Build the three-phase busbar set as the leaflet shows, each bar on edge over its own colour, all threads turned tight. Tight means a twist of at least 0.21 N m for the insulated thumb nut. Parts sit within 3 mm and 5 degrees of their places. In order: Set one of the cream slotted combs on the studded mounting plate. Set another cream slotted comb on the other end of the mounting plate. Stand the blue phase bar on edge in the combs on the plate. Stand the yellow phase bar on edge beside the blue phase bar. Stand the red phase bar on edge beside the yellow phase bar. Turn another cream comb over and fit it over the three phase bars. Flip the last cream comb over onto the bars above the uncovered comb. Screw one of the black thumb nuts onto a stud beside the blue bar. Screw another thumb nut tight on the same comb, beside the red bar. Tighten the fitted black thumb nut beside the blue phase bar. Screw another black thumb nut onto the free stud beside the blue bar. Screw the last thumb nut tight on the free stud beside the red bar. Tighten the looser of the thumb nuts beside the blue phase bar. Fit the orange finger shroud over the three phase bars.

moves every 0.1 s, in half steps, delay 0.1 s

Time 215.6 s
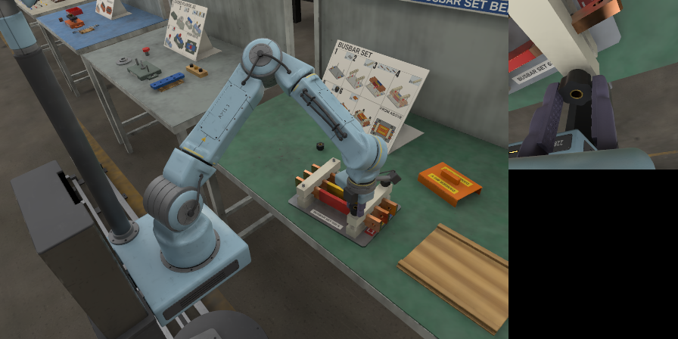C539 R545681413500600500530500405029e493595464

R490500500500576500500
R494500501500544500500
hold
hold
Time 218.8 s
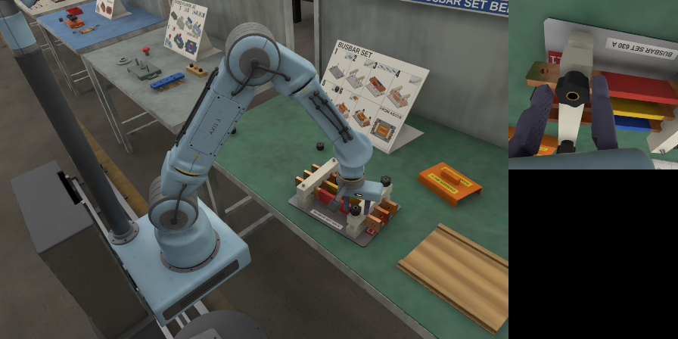C539 R539682416500600500402500518040e489567413

R502500482500382500500
R506500485500386500500
R508500483500384500500
R511500486500384500500
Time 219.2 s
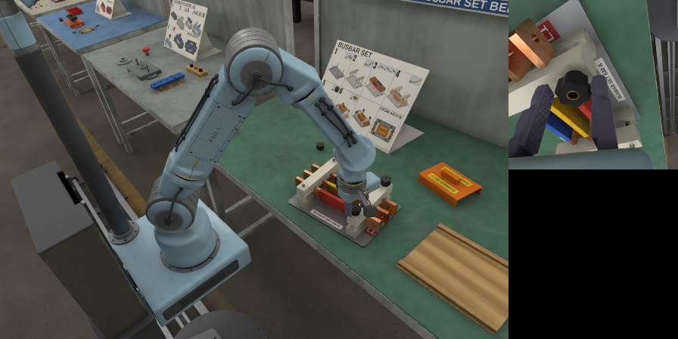C539 R540682413500600499417500444040e490567406

R514500491500386502500
R513500495500400502500
R512500501502420500460e509512459
R507500504502454500500e508510465
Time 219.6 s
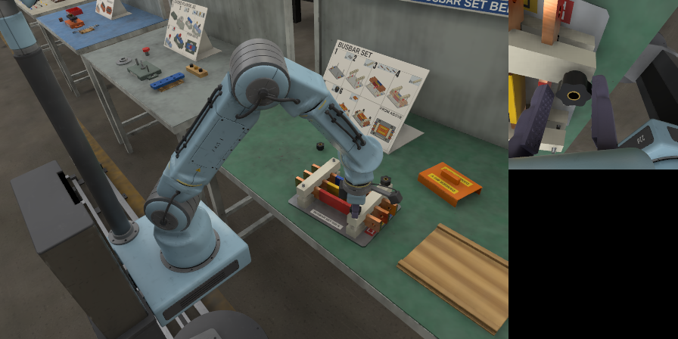C539 R543681412500600499488499401037e493570394

R502502500500486500500e504506480
hold
R500500500
hold
